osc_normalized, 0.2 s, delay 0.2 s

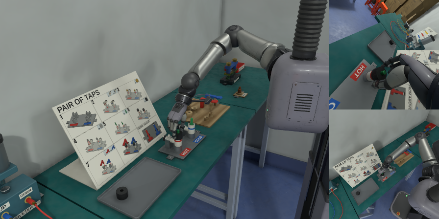R 426 -62 83, 1 -2 -100, 40 91 -2, 26, tips 11 13 105, 16 64 106, 6 38 59, -9 35 53. Base. Camera 228 861 639, 23 -87 -43, -97 -25 -3

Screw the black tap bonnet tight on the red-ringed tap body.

[0.000, 0.000, 0.000, 0.000, 0.000, 0.000, 0.82, 0.028, 0.041, 0.004, -0.024, -0.043, -0.002, 0.000, 0.000, 0.000, 0.000, 0.000, 0.000, 0.000, 0.000, 0.000]
